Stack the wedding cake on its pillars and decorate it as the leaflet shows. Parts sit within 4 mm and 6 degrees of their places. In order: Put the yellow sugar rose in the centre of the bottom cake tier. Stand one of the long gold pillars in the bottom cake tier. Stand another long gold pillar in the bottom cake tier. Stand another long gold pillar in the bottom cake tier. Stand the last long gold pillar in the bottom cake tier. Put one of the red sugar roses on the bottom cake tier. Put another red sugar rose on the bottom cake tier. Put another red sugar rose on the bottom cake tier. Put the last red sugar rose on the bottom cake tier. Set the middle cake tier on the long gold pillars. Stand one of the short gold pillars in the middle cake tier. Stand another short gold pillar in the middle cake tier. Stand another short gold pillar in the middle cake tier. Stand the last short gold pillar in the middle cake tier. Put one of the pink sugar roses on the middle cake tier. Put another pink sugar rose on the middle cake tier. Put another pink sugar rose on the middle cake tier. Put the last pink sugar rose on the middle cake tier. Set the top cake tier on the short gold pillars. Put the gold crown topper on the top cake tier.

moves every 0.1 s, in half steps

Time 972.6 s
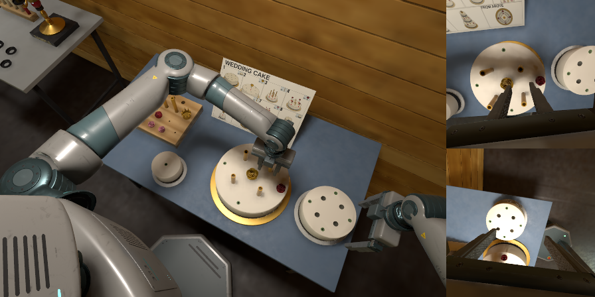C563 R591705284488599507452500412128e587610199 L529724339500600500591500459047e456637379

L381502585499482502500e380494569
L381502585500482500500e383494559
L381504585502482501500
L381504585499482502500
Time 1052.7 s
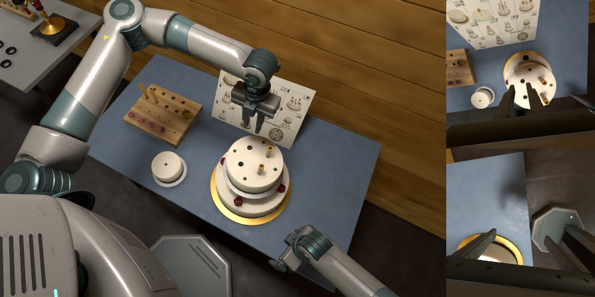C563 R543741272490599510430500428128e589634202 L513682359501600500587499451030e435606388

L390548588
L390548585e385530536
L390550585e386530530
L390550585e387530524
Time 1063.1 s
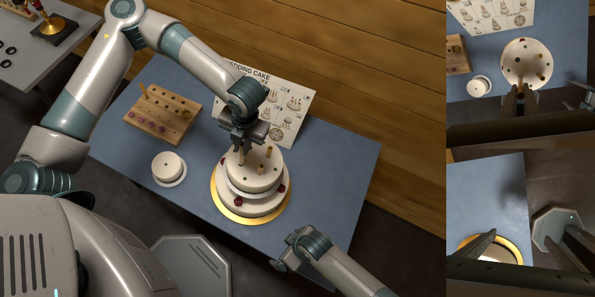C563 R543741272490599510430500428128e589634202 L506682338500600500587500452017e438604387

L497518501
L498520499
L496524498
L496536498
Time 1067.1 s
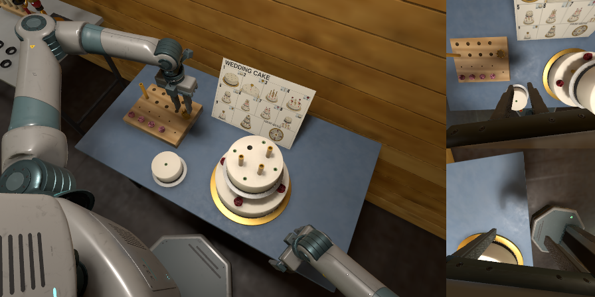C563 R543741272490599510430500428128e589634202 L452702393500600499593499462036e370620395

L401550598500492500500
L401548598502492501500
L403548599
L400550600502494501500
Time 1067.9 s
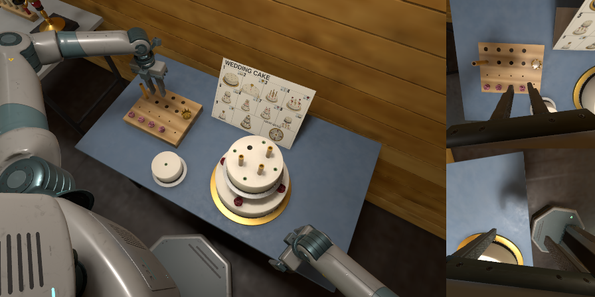C563 R543741272490599510430500428128e589634202 L421719426500600499595500469036e349627388

L403548599503494499500
L403548599503492499500
L403548599503492499500
L401548598502492501500
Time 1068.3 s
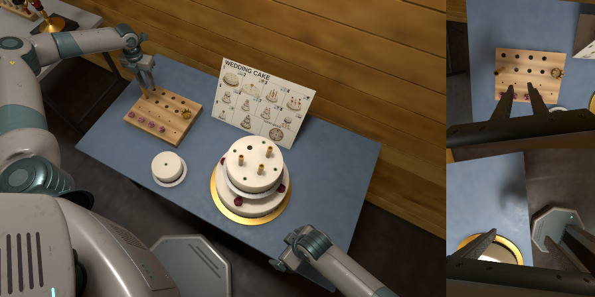C563 R543741272490599510430500428128e589634202 L405727443501600499596499473036e347629387

L410544589502494501500
L424536574e526516511
L449524552504496502500
L472510528
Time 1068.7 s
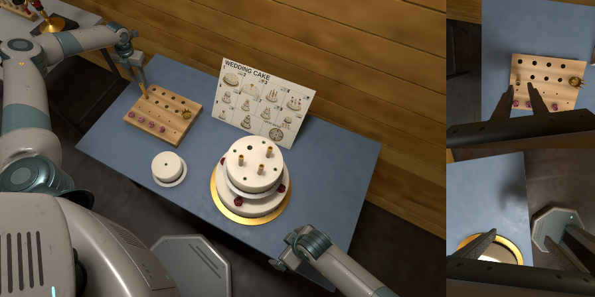C563 R543741272490599510430500428128e589634202 L393734455500600499597499476036e350632388

hold
hold
hold
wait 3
L503496495
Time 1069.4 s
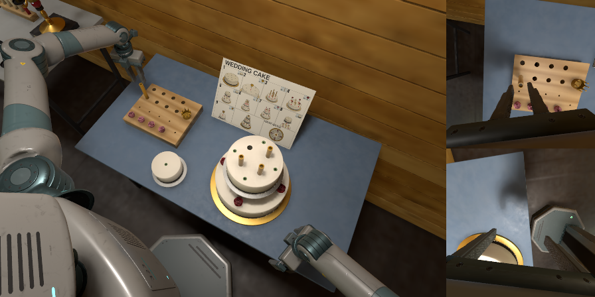C563 R543741272490599510430500428128e589634202 L392734456500600500597500476036e351633388

hold
hold
hold
L500518496
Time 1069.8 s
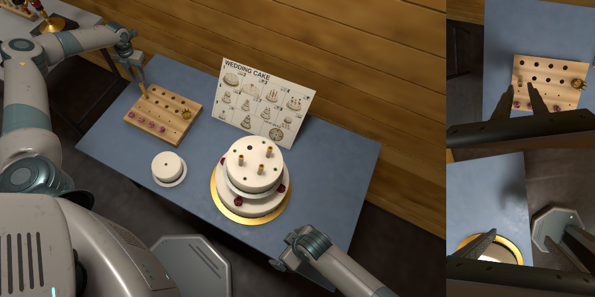C563 R543741272490599510430500428128e589634202 L393734455500600500597500476036e351632388

L498542495
L497564496
L499574497
L499566497
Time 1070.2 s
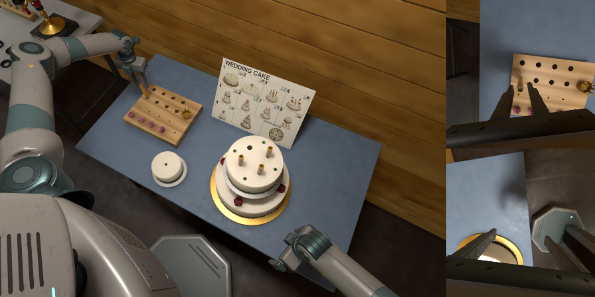C563 R543741272490599510430500428128e589634202 L392744455500600500597500476036e354636389

L499552497
L499532497
L502518496
hold
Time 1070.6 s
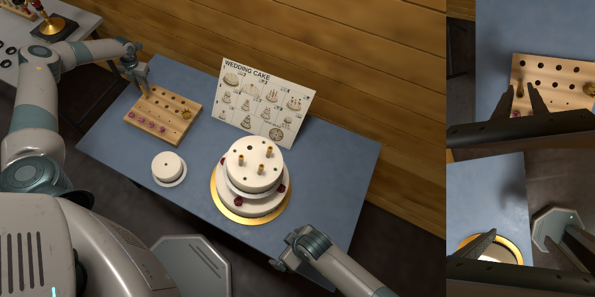C563 R543741272490599510430500428128e589634202 L392750455500600500597500476036e356640390

L501500498
hold
L499496497500500500476
hold
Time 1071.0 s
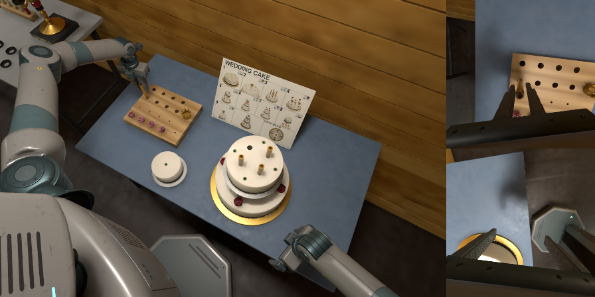C563 R543741272490599510430500428128e589634202 L392750455500600500597500476017e357640390

L499498497
L499498497500500500493
hold
L499498497500500500493
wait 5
L499470497
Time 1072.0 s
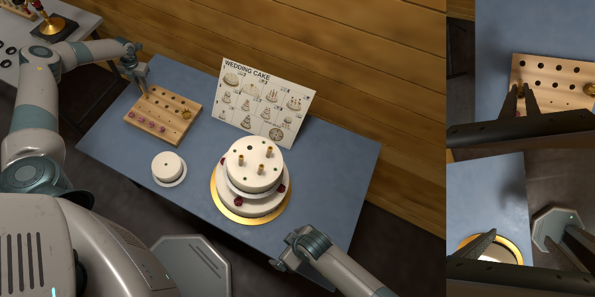C563 R543741272490599510430500428128e589634202 L392750455500600500597500476017e357640390

L502438496e486466497
L504398496
L510374489
L528372472500502500500
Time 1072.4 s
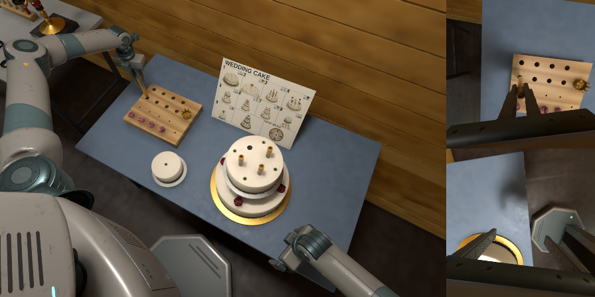C563 R543741272490599510430500428128e589634202 L393735454500600500597500476017e352634389

L551384452
L577408432500506500500
L594428420498506499500
L603440411498506499500e510480507
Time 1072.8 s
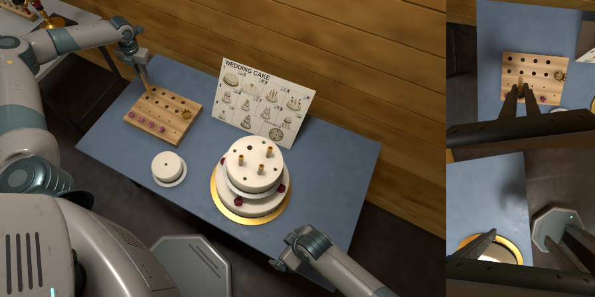C563 R543741272490599510430500428128e589634202 L405721444500600501596500473017e347628387

L606446410498506499500e521482513
L607448408498506499500e529480513
L607450408498508499500e538480517
L608450407
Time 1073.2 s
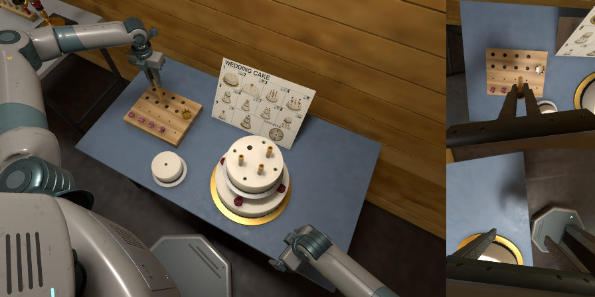C563 R543741272490599510430500428128e589634202 L423712430500600500595500470017e350625388

L608448407500508500500
L606448406
L605448408500506500500
L605450408498506499500e577476525
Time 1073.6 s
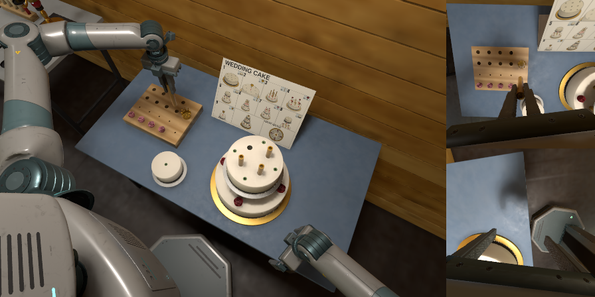C563 R543741272490599510430500428128e589634202 L440704415500600501594500467017e358622391

L607450408498508499500e586474526
L607450408498508499500e591470524
L607450408498508499500e595470521
L605450408500506500500e603470518
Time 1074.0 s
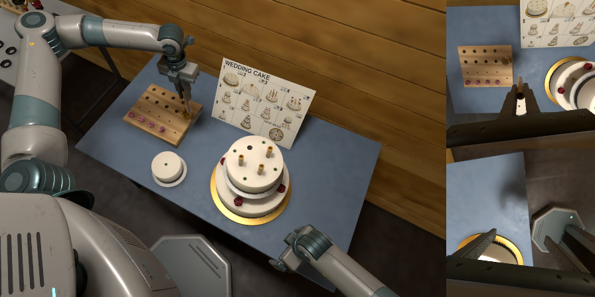C563 R543741272490599510430500428128e589634202 L458697400500600500593500463017e372617395

L605450408500506500500e609470515
L604450409500506500500e614470510
L606450410498506499500e616468505
L606448410498506499500e622466499
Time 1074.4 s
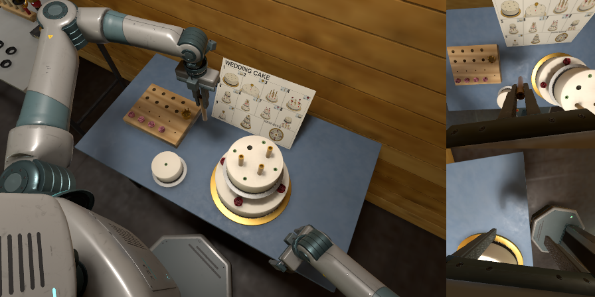C563 R543741272490599510430500428128e589634202 L475689386500600500592500460017e389612397

L605450408498506499500e623464493
L605450408500508500500
L605450408
L604448409501508498500
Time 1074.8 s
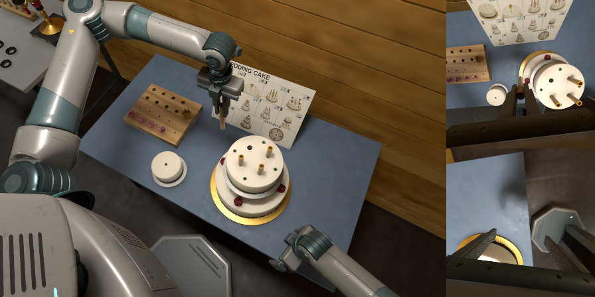C563 R543741272490599510430500428128e589634202 L493681371499600500590501456017e409606395

L604450409
L604456409499508497500e623470461
L600466414
L577494432500506500500
